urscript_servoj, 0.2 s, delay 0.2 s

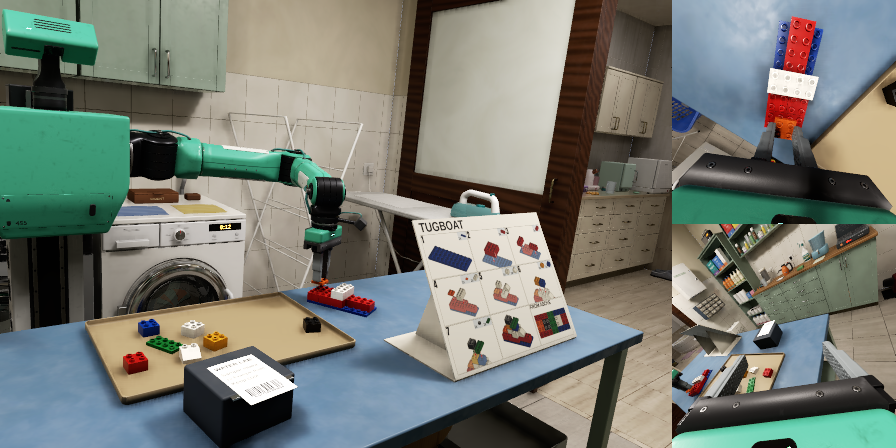R joints 40 65 -38 136 35 -43 -116, 569 -209 227, 83 48 -27, 39 -86 -33, 110. L joints 75 79 -78 103 -93 88 49, 510 513 65, 0 0 -100, 43 -90 0, 25. Torso joints 590. Base. Camera 1438 -189 431, -77 61 -20, 61 79 8
servoj([0.6992, 1.1363, -0.6666, 2.3658, 0.6184, -0.7569, -2.0257]) # right
rq_move(0) # right
servoj([1.3090, 1.3875, -1.3632, 1.7991, -1.6314, 1.5338, 0.8530]) # left
rq_move(198) # left
set_torso([0.590])
set_base([0.000, 0.000, 0.0000])

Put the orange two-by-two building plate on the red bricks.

servoj([1.2874, 1.3846, -1.3720, 1.7957, -1.6426, 1.5042, 0.8531]) # left
rq_move(255) # left
set_base([0.000, 0.000, 0.0003])
